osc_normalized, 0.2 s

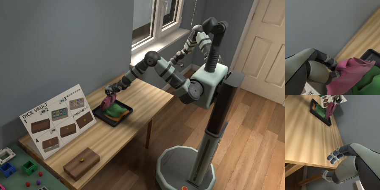R 470 -243 127, 8 14 -99, 58 80 16, 27, tips 13 20 104, 20 59 105, 5 59 105, -8 34 55. L 613 302 154, 18 1 -98, -98 0 -18, 0, tips 13 -32 104, 20 -45 105, 6 -45 105, -9 -36 47. Base. Camera -263 1276 1194, 41 -67 -62, -82 -57 8

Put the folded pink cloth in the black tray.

[0.000, 0.000, 0.000, 0.000, 0.000, 0.000, 0.33, 0.000, 0.000, 0.000, 0.000, 0.000, 0.000, 0.000, 0.000, 0.000, 0.000, 0.000, 0.000, -0.040, -0.001, -0.037, 0.001, -0.028, 0.000, 1.00, 0.000, 0.000, 0.000, 0.000, 0.000, 0.000, 0.000, 0.000, 0.000, 0.000, 0.000, 0.000, 0.000, 0.000, 0.000]
